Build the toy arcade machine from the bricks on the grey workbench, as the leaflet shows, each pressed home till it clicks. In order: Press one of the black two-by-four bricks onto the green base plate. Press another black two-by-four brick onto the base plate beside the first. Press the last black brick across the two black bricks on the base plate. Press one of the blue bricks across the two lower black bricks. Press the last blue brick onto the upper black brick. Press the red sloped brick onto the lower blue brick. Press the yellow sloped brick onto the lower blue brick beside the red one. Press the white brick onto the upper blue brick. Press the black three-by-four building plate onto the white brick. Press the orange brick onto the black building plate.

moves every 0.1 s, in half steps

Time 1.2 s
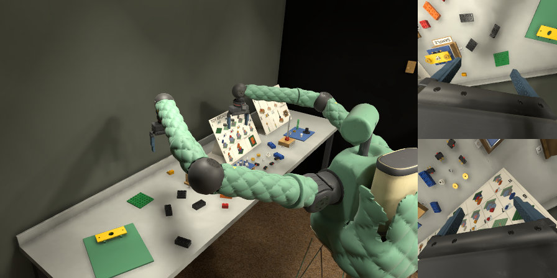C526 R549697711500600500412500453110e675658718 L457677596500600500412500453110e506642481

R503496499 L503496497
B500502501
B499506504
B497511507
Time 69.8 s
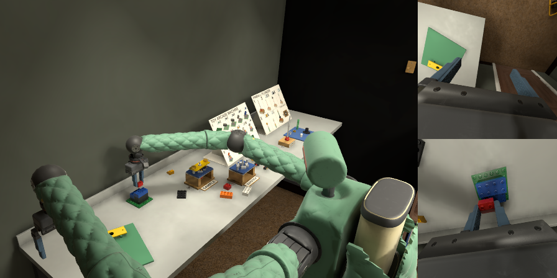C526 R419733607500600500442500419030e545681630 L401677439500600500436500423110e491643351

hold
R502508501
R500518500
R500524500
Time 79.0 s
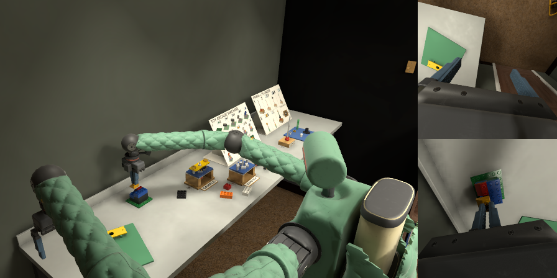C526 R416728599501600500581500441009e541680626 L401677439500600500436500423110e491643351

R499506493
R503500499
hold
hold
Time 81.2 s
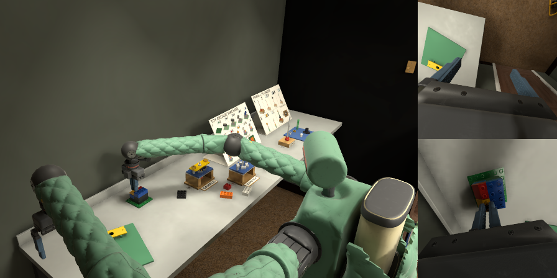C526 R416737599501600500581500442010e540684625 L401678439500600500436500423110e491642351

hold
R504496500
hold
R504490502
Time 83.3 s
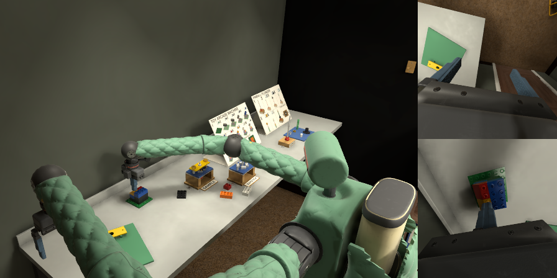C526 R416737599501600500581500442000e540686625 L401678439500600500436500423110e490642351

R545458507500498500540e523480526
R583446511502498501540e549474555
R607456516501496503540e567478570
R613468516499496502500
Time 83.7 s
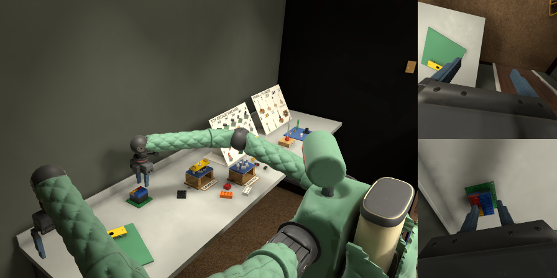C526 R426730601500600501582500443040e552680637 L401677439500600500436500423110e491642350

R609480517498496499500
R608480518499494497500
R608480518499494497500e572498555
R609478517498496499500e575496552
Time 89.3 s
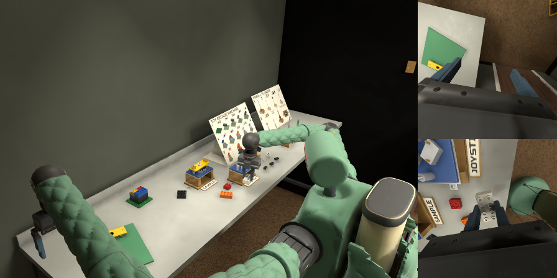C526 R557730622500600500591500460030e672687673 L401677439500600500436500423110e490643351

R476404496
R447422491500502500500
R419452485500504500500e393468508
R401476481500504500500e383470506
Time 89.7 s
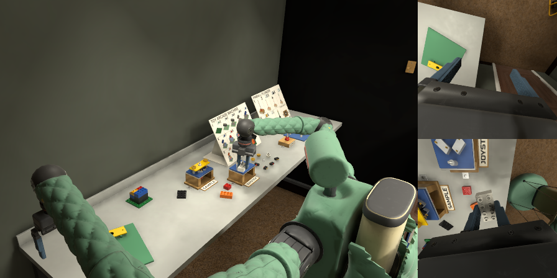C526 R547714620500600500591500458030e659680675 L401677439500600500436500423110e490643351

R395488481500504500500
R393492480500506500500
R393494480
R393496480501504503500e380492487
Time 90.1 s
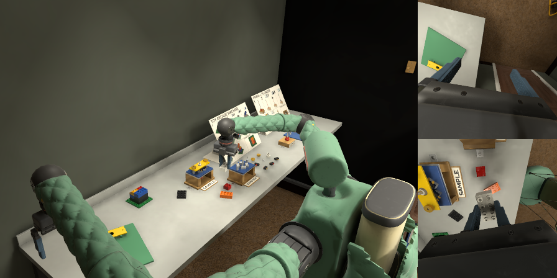C526 R524713616501600500589499455030e634676674 L401677439500600500436500423110e490643351

R392498482501506503500e385492483
R394500482e389494478
R393502480499504502500e389498474
R393504480499506502500e391494468
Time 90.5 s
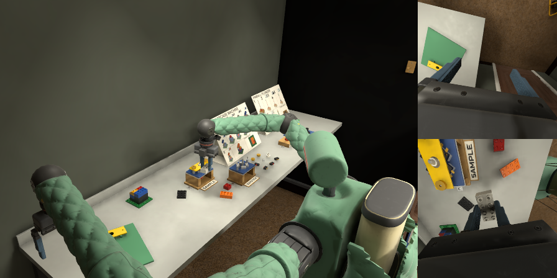C526 R500713612501600500588499452030e612674670 L401678439500600500436500423110e490643351

R395506481501506503500
R396506483501504503500
R394508482501504503500
R392512482502506501500
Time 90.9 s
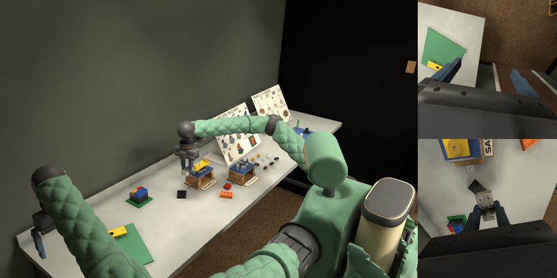C526 R477715608500600500586499449030e591674662 L401677439500600500436500423110e491643351

R395516481e398508449
R396516481499504502500e401510446
R396518483499506502500e404510441
R394522482501506503500
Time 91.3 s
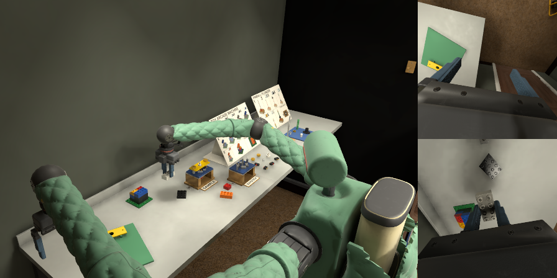C526 R454719604501600499584499446030e571674652 L401678439500600500436500423110e491643351

R396522481501504503500
R396522481501504503500
R408524485501504503500
R423524487501504503500e428516432
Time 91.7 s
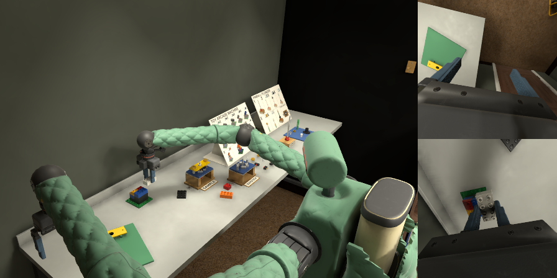C526 R432725600501600500582499443030e554678638 L401678439500600500436500423110e491643351

R444522492e442518445
R464520497e457520459
R486516502
R496512500
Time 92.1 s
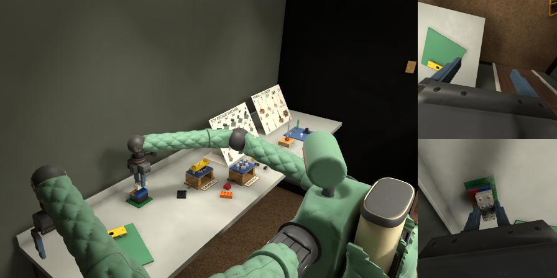C526 R423729599500600500582500442030e546680632 L401678439500600500436500423110e491643351

hold
hold
hold
hold
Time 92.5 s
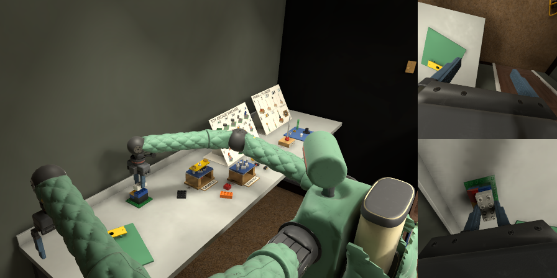C526 R423730598500600500582500442030e546681631 L401677439500600500436500423110e491643350

hold
R504494502
hold
R504496500
hold
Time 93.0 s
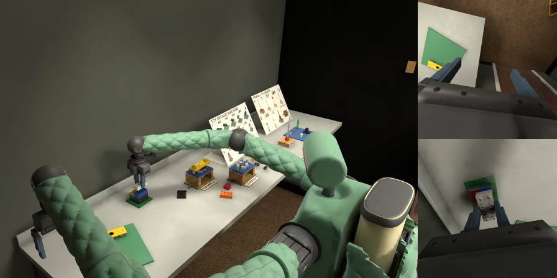C526 R423730599500600500582500442030e546680632 L401677439500600500436500423110e491643351

hold
R503508499500502500500
R503520499
R502522501
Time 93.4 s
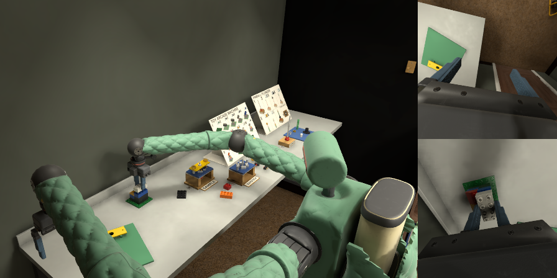C526 R423733599500600500581500442030e546682632 L401677439500600500436500423110e491643351

R501514503
R503506499
R503502497
R505500498
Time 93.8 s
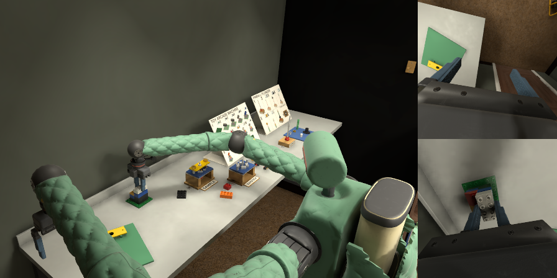C526 R423735598500600500581500442030e546683632 L401677439500600500436500423110e491643351

R506500501
R505500502
R501506503
R502518501
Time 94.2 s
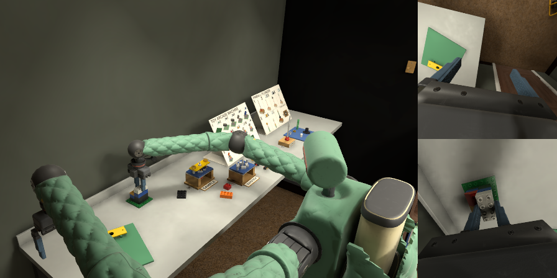C526 R423735599500600500581500442030e546684632 L401677439500600500436500423110e491643351

R502528501
R502530501
R502528501
hold
hold
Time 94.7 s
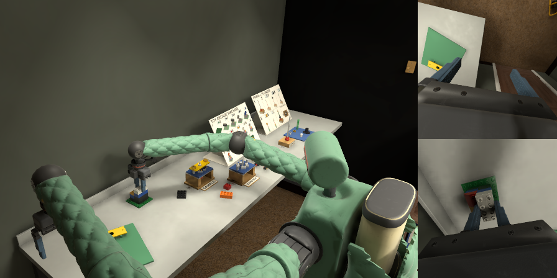C526 R423736599500600500581500442031e546685632 L401677439500600500436500423110e490642351

R502512501e490504489
R502500501
R503498499
R504496500500500500510
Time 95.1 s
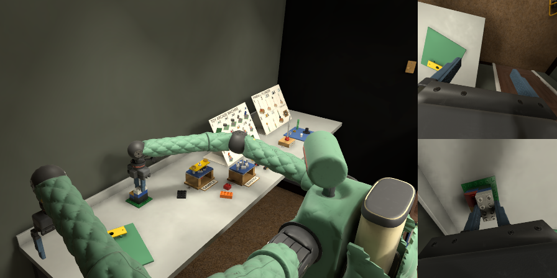C526 R423736599500600500581500442030e546684632 L401678439500600500436500423110e490642351

hold
hold
hold
hold
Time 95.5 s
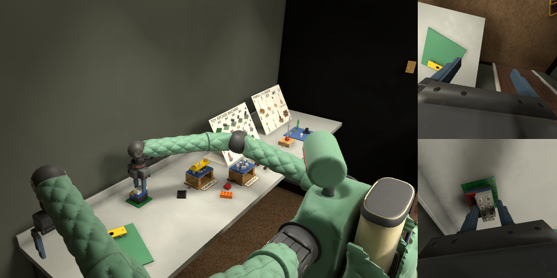C526 R423736599500600500581500442040e546683632 L401677439500600500436500423110e491642350

hold
R504474500500502500500
R510452502500504500539
R529446509500514500500
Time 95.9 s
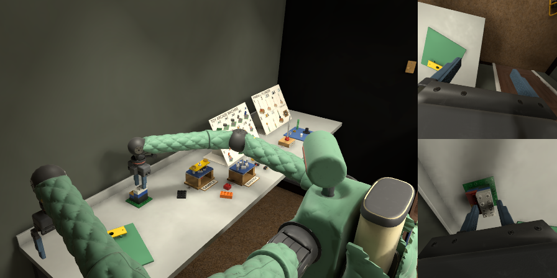C526 R424730599500600500580500440051e547681632 L401677439500600500436500423110e491642350

R552460515500526500500
R567478522500532500500e540492538
R571492523500534500500e545494540
R571504523500534500500e544504540
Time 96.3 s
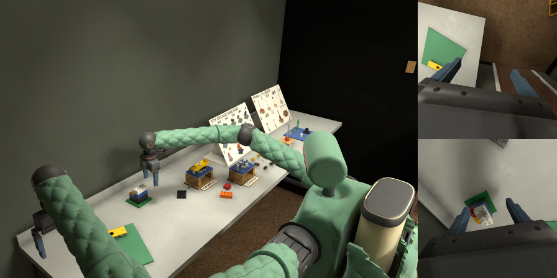C526 R438727603500600500563501423079e557678642 L401677439500600500436500423110e491642351

R570512521498534499500e546508539
R570518521498534499500e544516538
R572520522500536500500e545514536
R572524522500536500500
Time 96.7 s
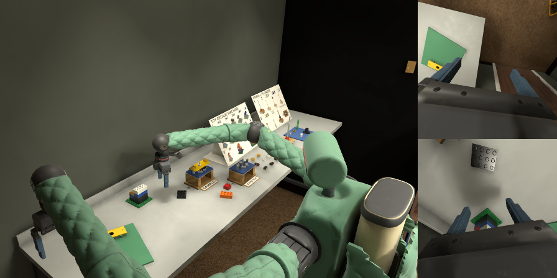C526 R450731607499600500544500410079e570679652 L401677439500600500436500423110e491643351

R572524522498534499500
R569524523498534499500
R571528523501536498500
R564530518501532498500e541516525
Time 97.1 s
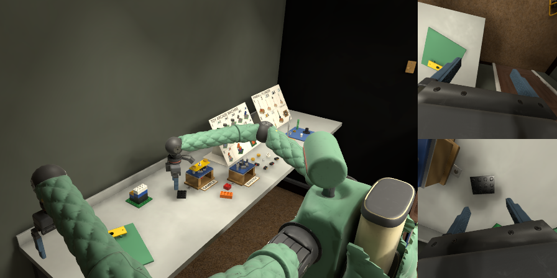C526 R465736612500600500520500402079e582682660 L401677439500600500436500423110e491643351

R554530516500526500500e537516521
R541528512498518499500e523514513
R529528509498514499500
R515516505
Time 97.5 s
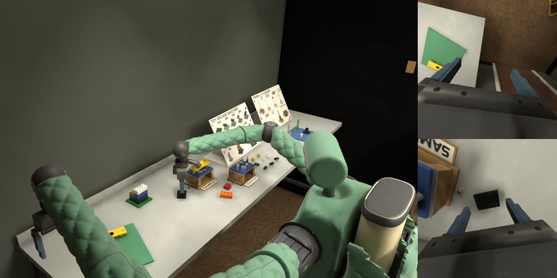C526 R473743615500600500505500400079e590684664 L401677439500600500436500423110e491643351

R510508502500504500500
hold
R503498499
hold
hold
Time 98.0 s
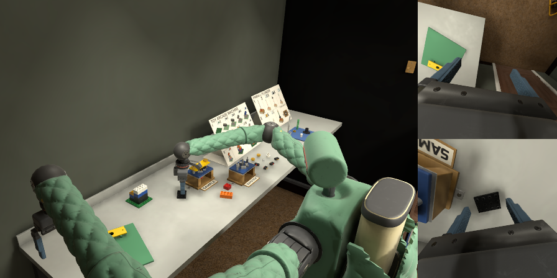C526 R474745615500600500503500400079e591684664 L401677439500600500436500423110e490643351

R504514502
R504532502500498500500
R502538501
R502532501
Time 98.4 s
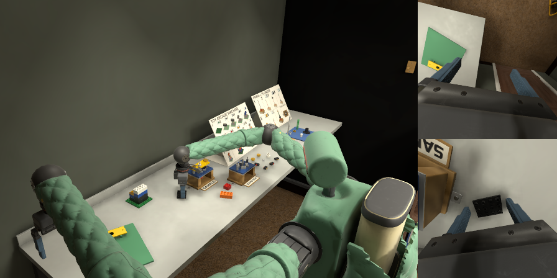C526 R474751615500600500504500400079e591688664 L401677439500600500436500423110e491643351

R503520499
R503510499500500500470
R503502499
R502500501
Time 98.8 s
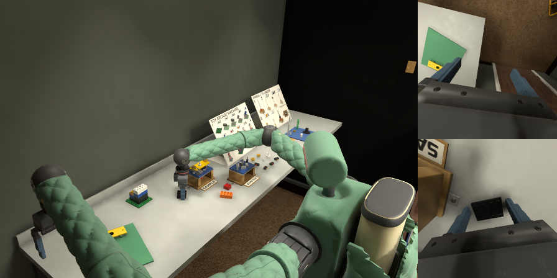C526 R474753615501600500504500400078e590689664 L401677439500600500436500423110e491643351

hold
hold
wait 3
R504476500
R503450499e492476494
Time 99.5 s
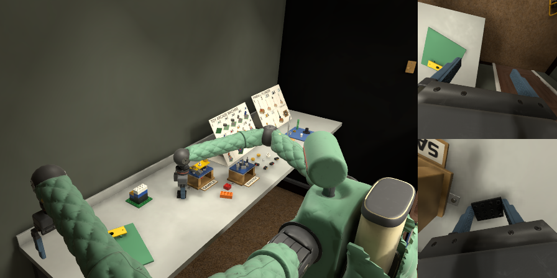C526 R474752615501600500504500400063e591689664 L401677439500600500436500423110e490643351

R493424497499504502500e483466490
R481410494500508500500e473460483
R456420485500518500500
R433444478500526500500
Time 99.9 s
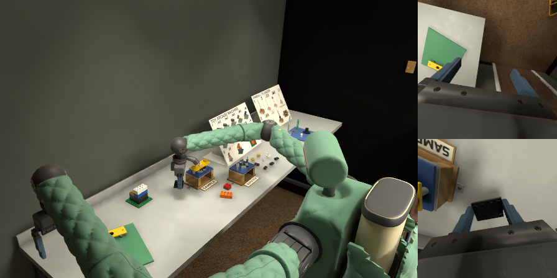C526 R469736613500600500497500400063e586680662 L401677438500600500436500423110e491643350

R418454474500530500500
R414458472502532501500
R414464472502534501500e412480438
R412468471502534501500
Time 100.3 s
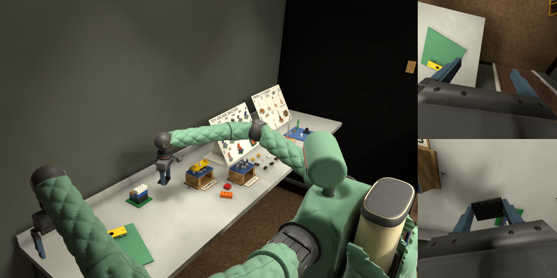C526 R451728608501600500474500403063e570676651 L401678439500600500436500423110e491643351

R410474470499534502500
R412480471499534502500
R419488474501532503500
R431494477502526501500e429500430
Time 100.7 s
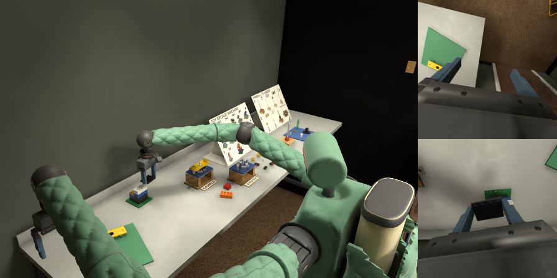C526 R434724602501600499454500411063e554674638 L401677439500600500436500423110e491643351

R448502483502520501500
R467508490501514503500
R486512496
R496506498499502502500
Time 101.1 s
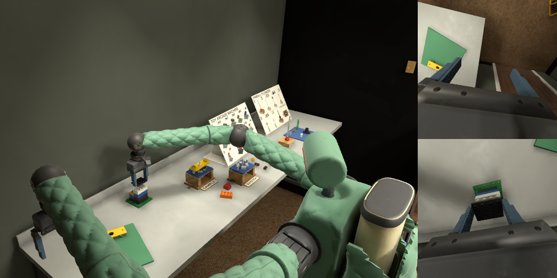C526 R424726599500600500442500418063e547675631 L401678439500600500436500423110e491643351

R500500500
hold
hold
hold
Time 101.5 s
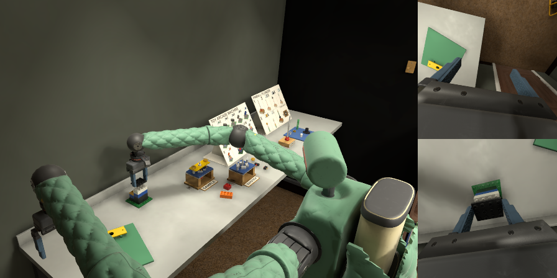C526 R423727599500600500442500419063e547675631 L401677439500600500436500423110e491643350

R503510499
R502522501
R501522503
R503516503
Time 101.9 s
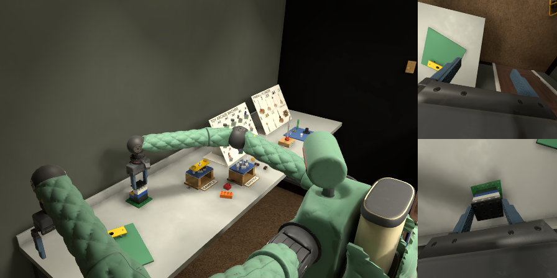C526 R423730599500600500442500419063e546677631 L401677439500600500436500423110e491643351

R503506499
R503500497
R505498498
R506500501
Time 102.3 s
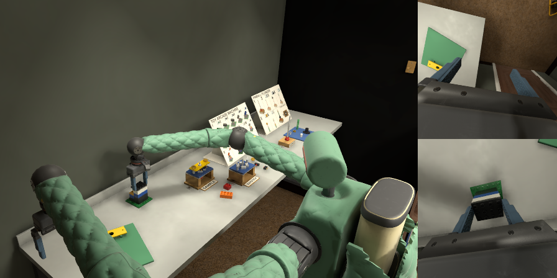C526 R423732599500600500442500419063e546678631 L401677439500600500436500423110e491643351

R504500502
R501504503
R501516503
R502528501
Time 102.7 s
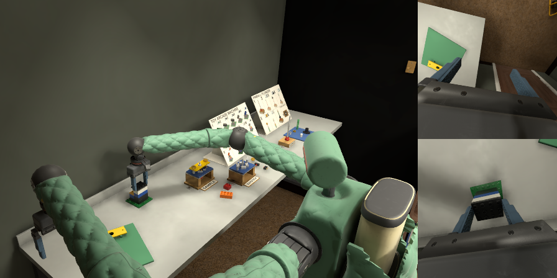C526 R423732599500600499442500419063e546678631 L401677438500600500436500423110e491643351

R502530501
hold
hold
hold
R502512501
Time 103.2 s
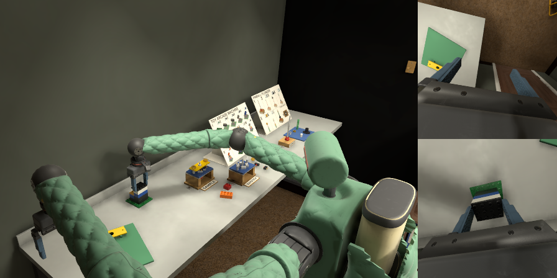C526 R423733599500600500442500419063e546679631 L401677439500600500436500423110e490642351

R502500501e486502487
R502498501e487496485
R504496500500500500510e488504488
Re486508487
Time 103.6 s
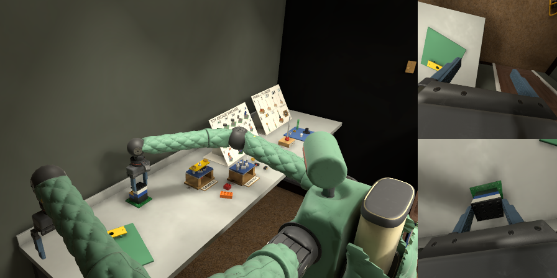C526 R423733599500600499442500419066e546678631 L401678439500600500436500423110e490643351

R504496500
hold
hold
hold
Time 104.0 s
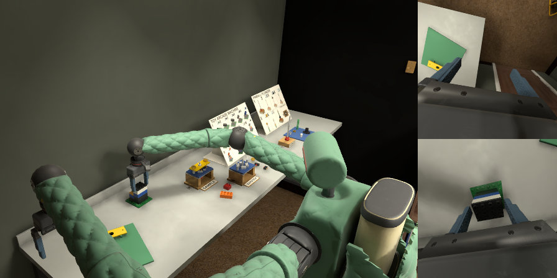C526 R423733599500600499442500419073e546678631 L401677439500600500436500423110e491643351

hold
R506472501500502500500
R519450502500504500507
R555448505500516500500
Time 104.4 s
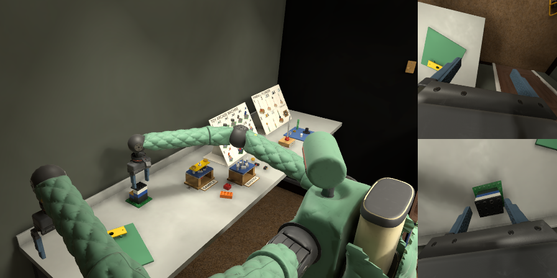C526 R424728599500600499441500419073e547676632 L401678439500600500436500423110e491643351

R594464512500526500500
R613478516500534500500e575484567
R618490516500534500500e577488563
R615498513500534500500e576496559
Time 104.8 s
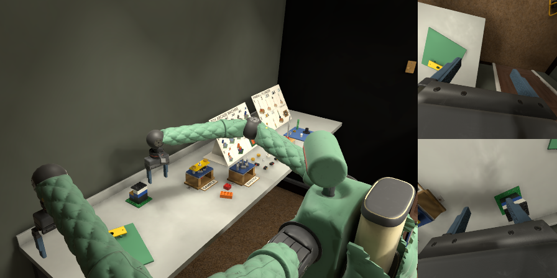C526 R448723602500600500423500436080e564671646 L401677439500600500436500423110e491642350

R617504514499536497500e580502556
R617504514499536497500e580502552
R617508514498534499500e581504548
R619512514500534500500e585504545
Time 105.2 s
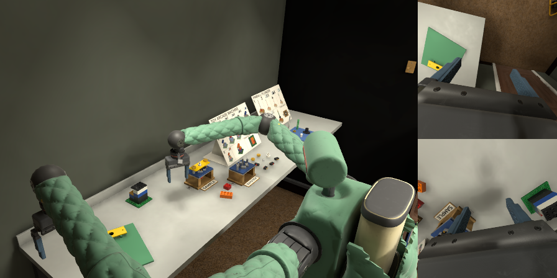C526 R472725605500600500409500458080e584670658 L401677439500600500436500423110e491643350

R617516514500534500500e583506540
R615518513498534499500e584512538
R612522514498534499500e584512534
R612528514499534497500e585512530
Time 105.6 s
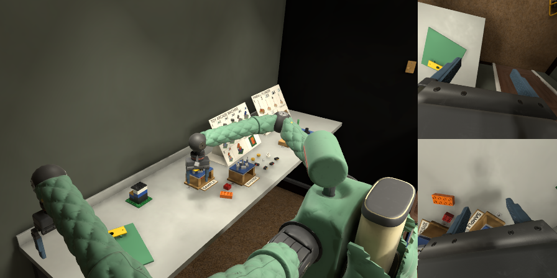C526 R495730608499600500402499481080e605670667 L401677439500600500436500423110e490643351

R612530514499534497500
R612530514500534500500
R611534513500532500500
R598534512498528499500
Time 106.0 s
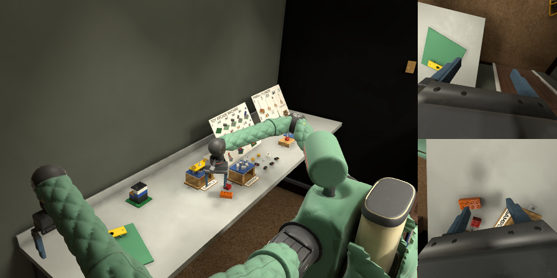C526 R518737610499600500400499505080e626674673 L401677439500600500436500423110e490643351

R584532509499524497500
R558530507501518498500e543512506
R538528504500512500500
R521518503
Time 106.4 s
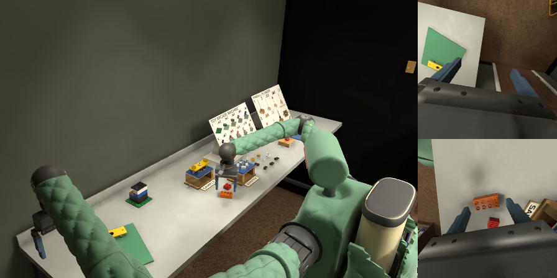C526 R529743612500600500401500517080e638677675 L401677439500600500436500423110e490643351

R510510502500502500500
hold
hold
R503498499
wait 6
